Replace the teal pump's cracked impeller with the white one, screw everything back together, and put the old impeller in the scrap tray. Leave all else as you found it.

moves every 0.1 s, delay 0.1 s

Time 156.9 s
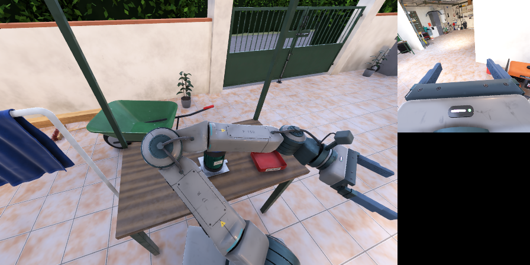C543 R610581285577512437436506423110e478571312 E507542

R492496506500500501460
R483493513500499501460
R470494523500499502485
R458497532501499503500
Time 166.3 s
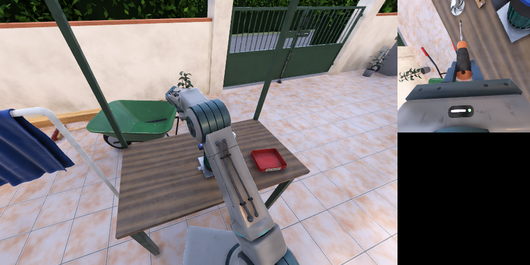C543 R492629423530588537483543412031e508555323 E507542

R514445491502525527500
R515445490501525526500
R516446487500524524500
R519448484498522523500
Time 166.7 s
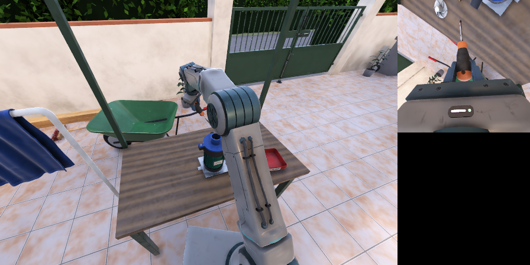C543 R498607419508594534438531429031e521544316 E507542

R523454478497520520500
R526463473497517517500
R522485471497512512500
R518507473498508508500
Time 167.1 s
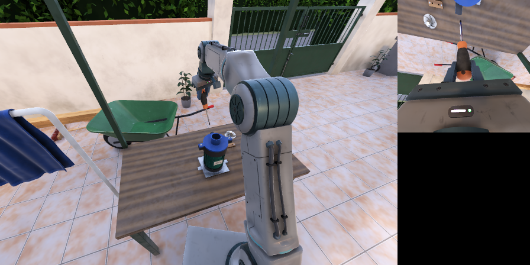C543 R506588411490594532414508450031e531535306 E507542

R512519479
R509516483
R507510485
R506505486499500499500
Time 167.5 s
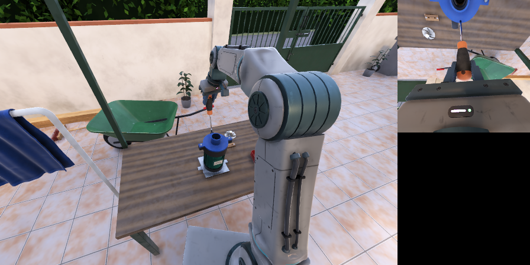C542 R512592401485594531410500457031e535529296 E507542

R507500485495500498500
R509499482491500496500
R512501478486500493500
R514503473481500491500
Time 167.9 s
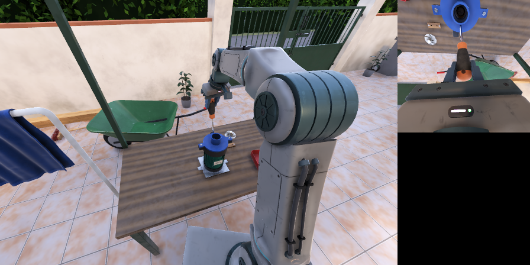C543 R515593395488596526410500457032e536528293 E507542

R512504474481500491500
R509507479483500493500
R506507487489500495500
R503508494
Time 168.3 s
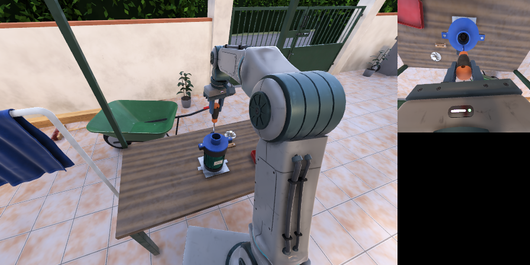C543 R520595386498600505410501456032e534529296 E507542

R501506497497500499500
hold
hold
hold
R499496502498504500500
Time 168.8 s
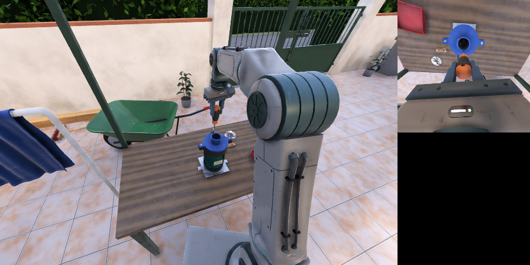C543 R520596384500600501410501456031e534530297 E507542

R497490504498510500500
R492485503499524500500
R489485498501538500500
R487487494501550501500
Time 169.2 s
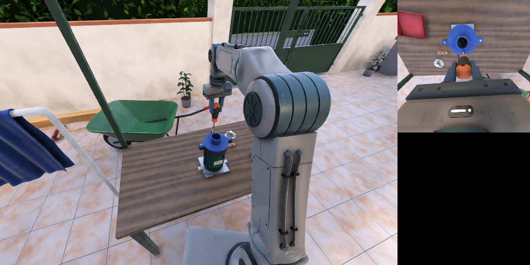C543 R519593385501600499404500472031e533531299 E507542

R486489491501557502500
R486492490501560502500
R487494489501560502500
R487496489500560502500
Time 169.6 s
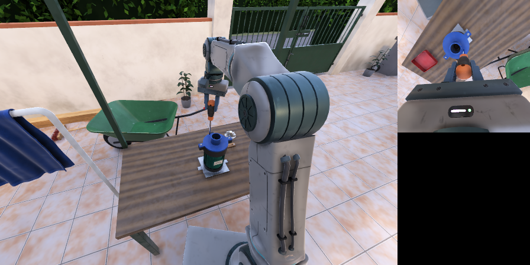C543 R513588382500600500411500546031e530529295 E507542

R487498489499561502500
R487500488499561502500
R487501488500560502500
R488504488500556502500
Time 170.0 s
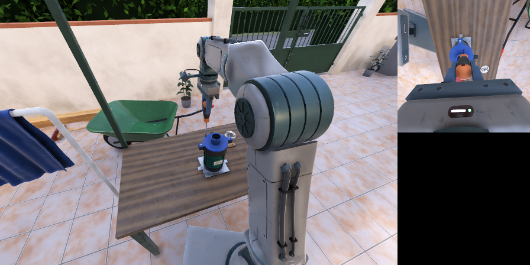C543 R508587377499600501477499597031e527528291 E507542

R489506489499550502500
R492509492499538501500
R496509495499525500500
R499506498500512500500
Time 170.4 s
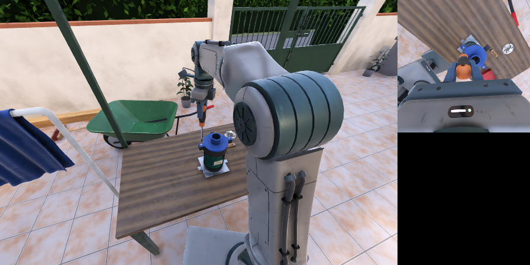C543 R503590373498600501545500589031e526527287 E507542

R500502500
hold
R500499500500500500500
R500500500
R499505502
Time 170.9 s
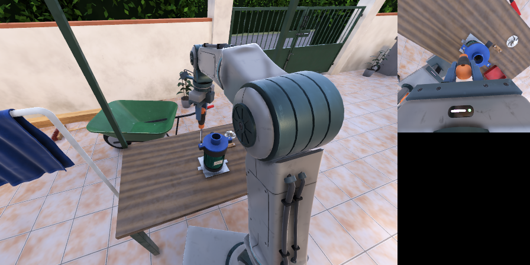C543 R503591373499600501554500584031e526527287 E507542

R499510503500501500500
R499512503
R500510501500496500500
R500506499500475500500
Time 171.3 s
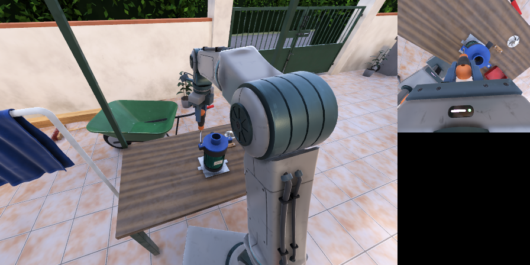C543 R503595374499600501555500584031e525527288 E507542

R499504498500452500500
R499503498500439499500
R499504498500437499500
R500504498500436499500
